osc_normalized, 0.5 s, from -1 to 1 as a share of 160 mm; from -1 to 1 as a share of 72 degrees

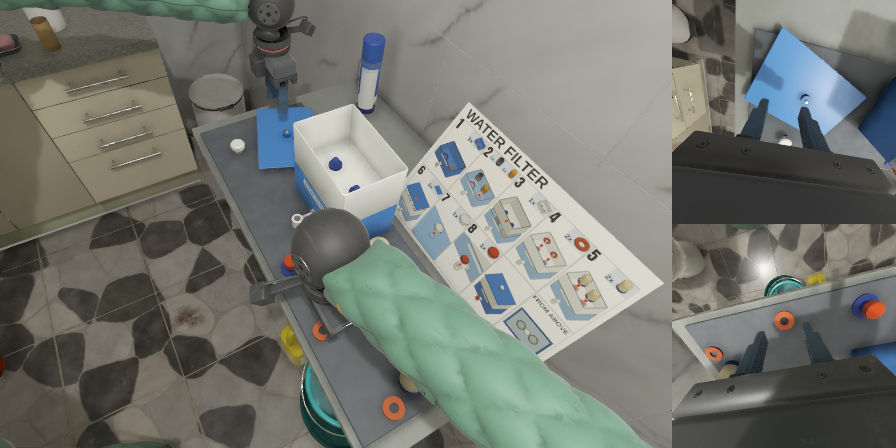R 584 -63 66, 0 0 -100, 25 97 0, 49. L 837 357 86, 0 0 -100, -26 -97 0, 42. Camera 410 -224 664, 42 38 -82, 72 -69 5

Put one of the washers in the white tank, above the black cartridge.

[0.001, 0.001, -0.091, 0.000, 0.000, 0.000, 0.11, -0.002, 0.003, 0.001, 0.000, 0.000, 0.000, 0.23]
